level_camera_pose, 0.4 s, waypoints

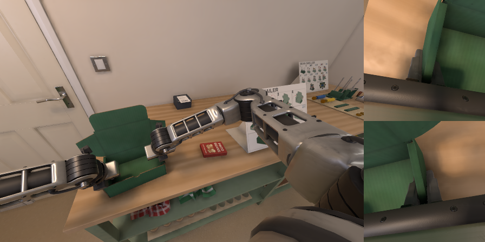R -104 450 365, -20 88 43, 91 0 42, 10. L -287 460 261, -19 90 40, 90 -1 43, 9. Base. Head -29 35. Camera 479, 0 58 82, 100 0 0
R474612341480588543591500542010 L428615315481590540590499543009 B500500500 E500500

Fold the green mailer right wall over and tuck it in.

R473619341481588543591500541007 L428618315481589542590498543000
